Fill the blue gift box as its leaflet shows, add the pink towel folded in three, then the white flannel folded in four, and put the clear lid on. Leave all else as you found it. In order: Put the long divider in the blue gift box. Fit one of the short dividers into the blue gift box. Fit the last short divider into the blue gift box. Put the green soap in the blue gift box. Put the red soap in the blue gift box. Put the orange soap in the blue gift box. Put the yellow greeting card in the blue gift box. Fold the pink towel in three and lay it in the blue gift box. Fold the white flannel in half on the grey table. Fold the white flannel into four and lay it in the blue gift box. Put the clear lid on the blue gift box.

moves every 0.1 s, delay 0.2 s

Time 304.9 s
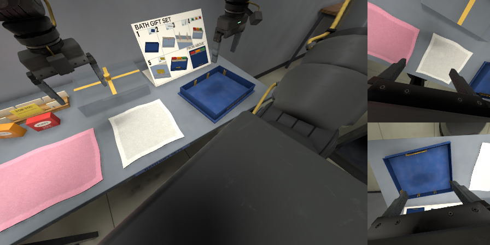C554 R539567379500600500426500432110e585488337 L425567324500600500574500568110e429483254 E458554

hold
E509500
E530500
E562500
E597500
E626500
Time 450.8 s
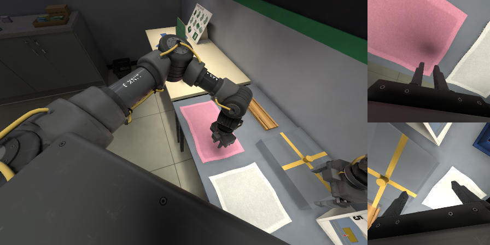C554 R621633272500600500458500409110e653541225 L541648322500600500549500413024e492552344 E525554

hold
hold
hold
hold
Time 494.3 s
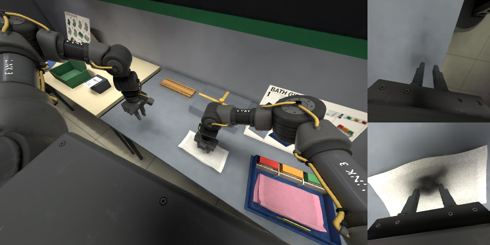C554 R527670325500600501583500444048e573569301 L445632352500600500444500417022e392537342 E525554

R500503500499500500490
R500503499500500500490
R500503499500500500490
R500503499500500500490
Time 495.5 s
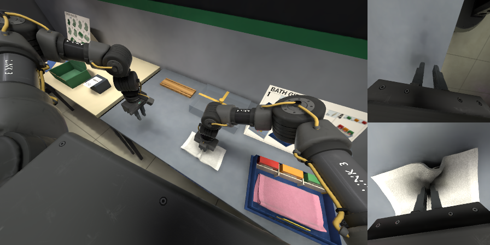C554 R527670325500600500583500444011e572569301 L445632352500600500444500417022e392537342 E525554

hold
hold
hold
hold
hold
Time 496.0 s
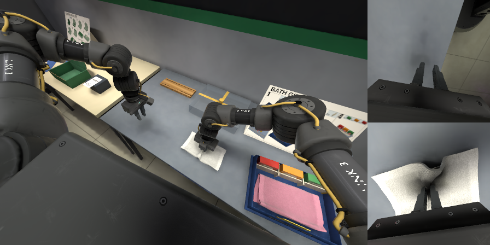C554 R527670325500600501583500444010e573569301 L445632352500600500444500417022e392537342 E525554

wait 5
R500494500
R500483499
R500468500
R501457500
R500451500
R500450499
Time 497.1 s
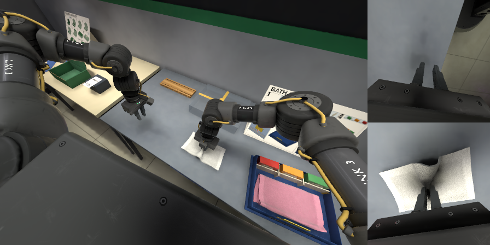C554 R527664325500600500583500444010e574564301 L445632352500600500444500417022e391537341 E525554

R500450499e505460500
R500450500e503452498
R501451500e502453496
R503453501
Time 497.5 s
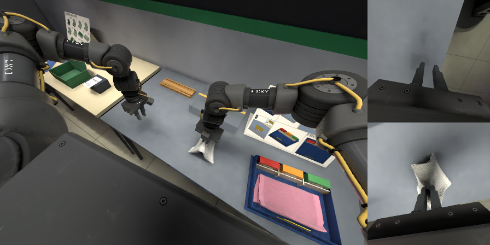C554 R527644325500600501583500444010e577550302 L445632352500600500444500417022e391537342 E525554

R506464504
R509479506
R507491505
hold
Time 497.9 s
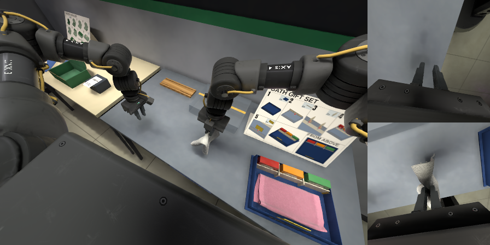C554 R528625326500600501583500444010e579534300 L445631352500600500444500417022e392537342 E525554

hold
R500500500
hold
hold
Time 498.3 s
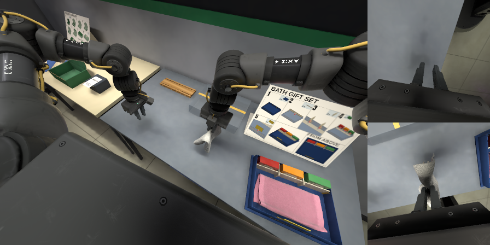C554 R529623327500600500583500444010e579532299 L445632352500600500444500417022e391537341 E525554

hold
hold
hold
B499500494
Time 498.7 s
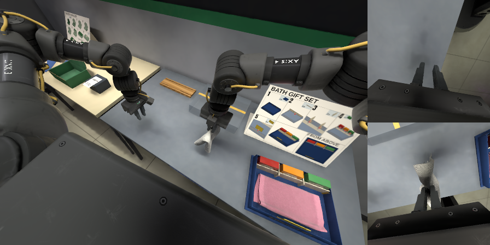C554 R529623327500600500583500444010e579532299 L445632352500600500444500417022e391537341 E525554

B498500482
B496500468
R502500499 L503499500 B494500455
R503500499 B492500444
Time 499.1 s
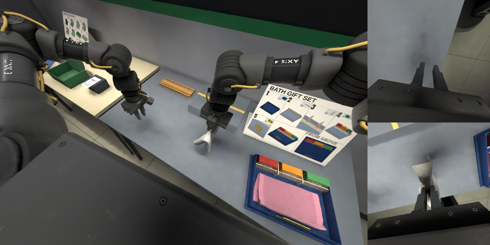C554 R530623327501600500583500444010e580532299 L445632352500600500444500417022e392537341 E525554

B491500435
B490501428
R501500499500501500500 B490501423
L501500500 B489501420
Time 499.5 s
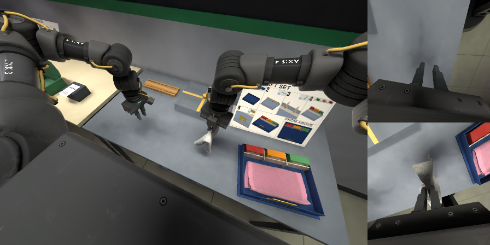C554 R530623327500600500583500444010e579532299 L446631352500600500444500417022e392537342 E525554

B489501420
B489501421
B490501425
B491501432
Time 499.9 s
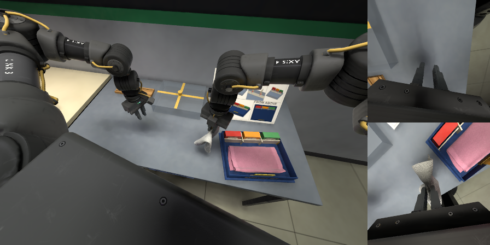C554 R530623327500600500583500444010e580532299 L446632352500600500444500417022e392537342 E525554

L499500499 B492501440
B493501450
R499499500 B495500462
R498499500 L498500500 B497500475
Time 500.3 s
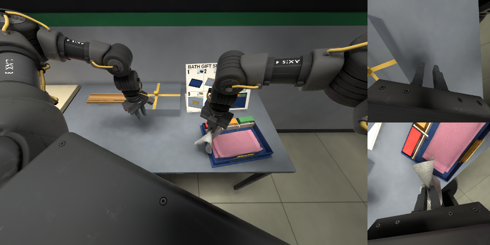C554 R530623327500600500583500444009e580532300 L446631352500600500444500417022e392537342 E525554

L498500500 B499500488
R498500501 L498500500
hold
hold
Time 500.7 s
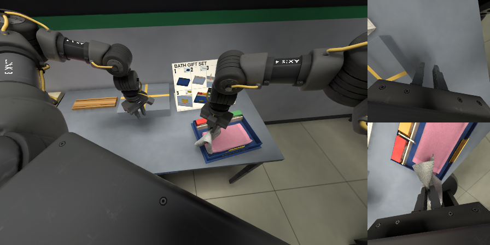C554 R530623327500600500583500444009e579532300 L445631352500600500444500417022e391537342 E525554

hold
R501500499
hold
hold
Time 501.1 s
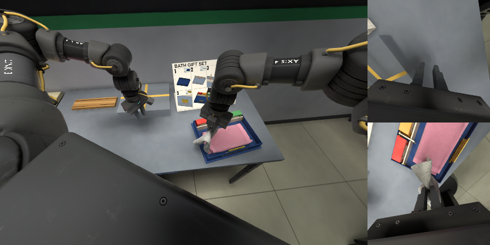C554 R530623327500600500583500444009e579532299 L445631352500600500444500417022e392537341 E525554

hold
hold
hold
hold
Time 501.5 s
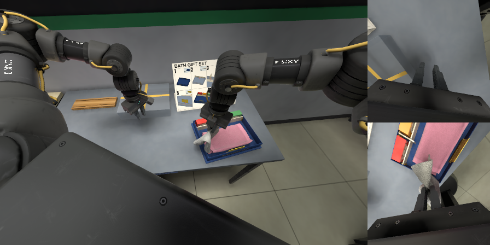C554 R530623327500600500583500444009e579532299 L445631352500600500444500417022e392537341 E525554

hold
hold
hold
hold
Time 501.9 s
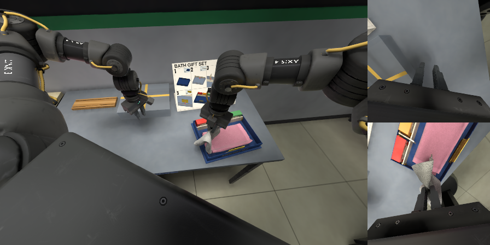C554 R530623327500600500583500444009e579532300 L445631352500600500444500417022e391537342 E525554

hold
hold
hold
hold
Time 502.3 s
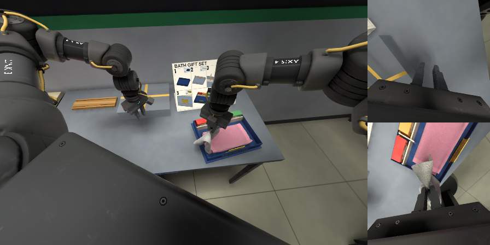C554 R530623327500600500583500444009e579532300 L445631352500600500444500417022e392537342 E525554

hold
hold
R500500501500495500500
R500501502500489500500
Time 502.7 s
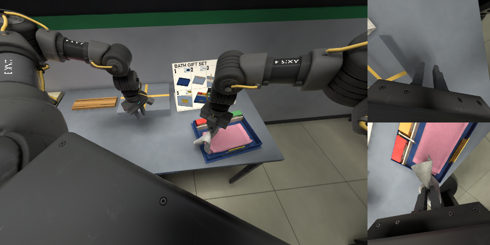C554 R530623327500600500583500444009e579532299 L445631352500600500444500417022e392537342 E525554

R500501504500480500500
R500502506500473500500
R499502508500468500500
R500502508500466500500
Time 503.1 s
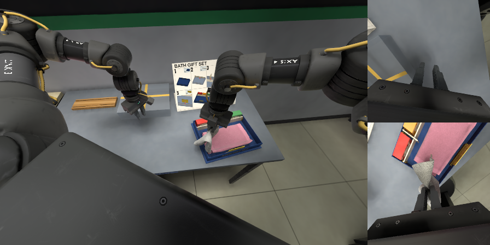C554 R530623328500600500590500456009e579532300 L445631352500600500444500417022e391537342 E525554

R500502508500466501500
R500502507500468501500
R500502505500476500500
R500501503500484500500
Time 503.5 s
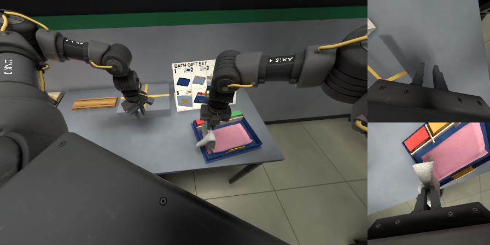C554 R530624331500600500600500500009e576530300 L445631352500600500444500417022e392537341 E525554

R500500501500492500500
R500500501501496500500
hold
R500500500500499500500
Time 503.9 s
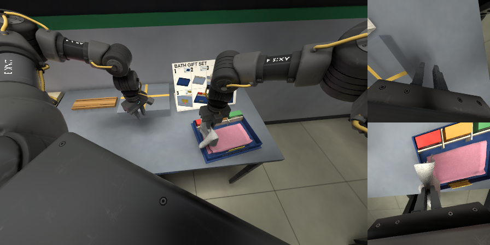C554 R529625332500600500597500525009e575529300 L445631352500600500444500417022e392537341 E525554

hold
hold
hold
hold
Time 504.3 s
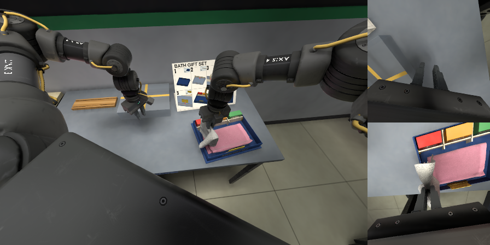C554 R529625333500600500596500527009e574529300 L445631352500600500444500417022e391537342 E525554

hold
R501501500
R504506500
R508513502
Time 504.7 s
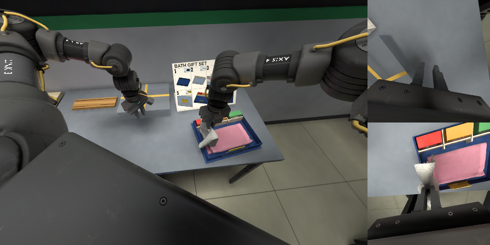C554 R529625333500600500596500527009e574529300 L445631352500600500444500417022e392537342 E525554

R514521504500499500500
R518527505
R523527506
R527523507e514511499
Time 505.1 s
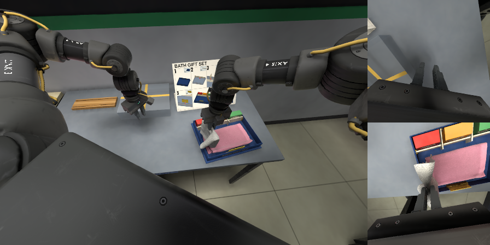C554 R532630334500600500596500527009e576532300 L445631352500600500444500417022e392537342 E525554

R531515508
R533510508
R535507509
R534508510
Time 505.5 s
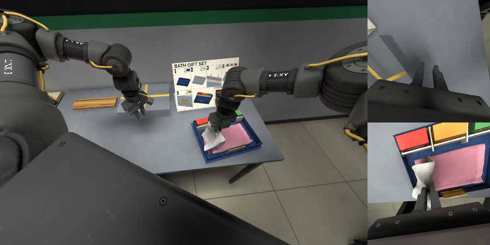C554 R543639336500600500596500528009e581537300 L445631352500600500444500417022e391537341 E525554

R534512510
R532516509
R530519508
R527522508
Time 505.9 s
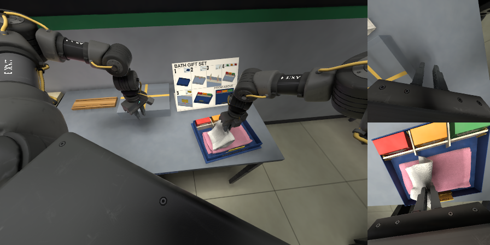C554 R556643340500600500596500527009e588540299 L445631352500600500444500417022e391537342 E525554

R525525507e510527498
R523526506
R519524505
R515519504e504520497
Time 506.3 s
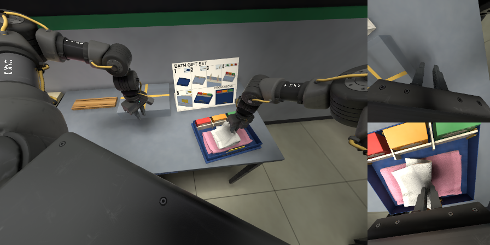C554 R567652344500600500596500528009e592548298 L445631352500600500444500417022e392537342 E525554

R511516502e503518498
R509513502e501513498
R505507502e499506499
hold
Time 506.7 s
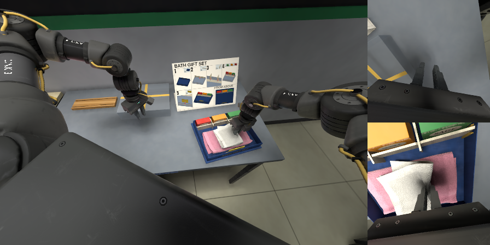C554 R574660345500600500596500527009e594557297 L445631352500600500444500417022e392537341 E525554

hold
hold
R500500500500500500525
hold
hold
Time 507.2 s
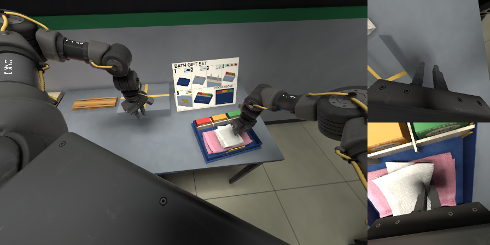C554 R575662346500600500596500528009e594558297 L445631352500600500444500417022e392537342 E525554

hold
hold
hold
hold
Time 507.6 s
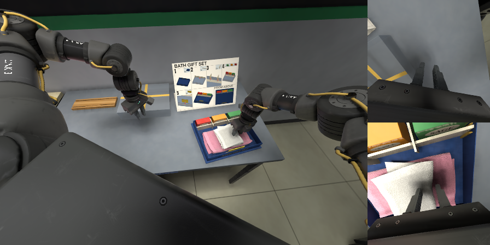C554 R575662346500600500596500528034e594558297 L445631352500600500444500417022e391537342 E525554

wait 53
R500494501
R499488504
R497488515
R496494525
R496502525
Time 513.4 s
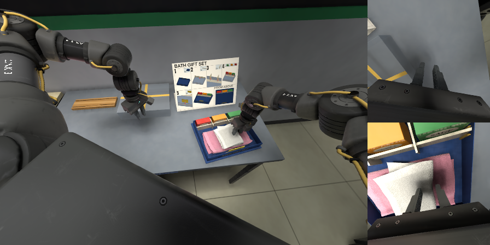C554 R575660346500600500596500528034e594557297 L445631352500600500444500417022e391537342 E525554

R497508518e474520505
R500512508
R503512503
R507508502
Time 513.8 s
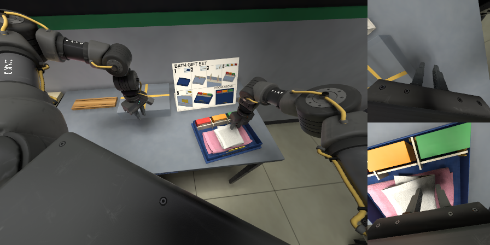C554 R574660355500600500596500528034e583561300 L445632352500600500444500417022e392537341 E525554

R508504503500500500497
R510501504500500500509
R510500504
R511500504501500499490
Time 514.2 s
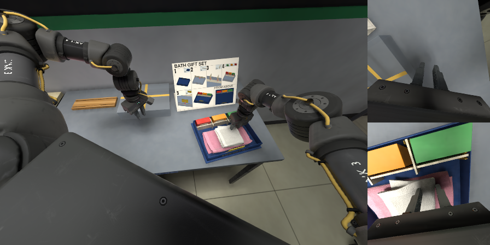C554 R575663357499600500596501528035e580565300 L445631352500600500444500417022e391537342 E525554

R511500503
R511501503
R509501503500500500509
R505501502
